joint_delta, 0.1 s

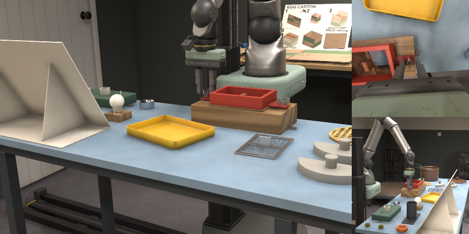R joints 78 17 -19 129 10 35 -14, 5 -377 86, 0 0 -100, -100 0 0, 30. Torso joints 481. Base. Camera 646 -1536 385, -52 81 -28, 84 53 -4

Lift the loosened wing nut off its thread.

R499504502498502498501500
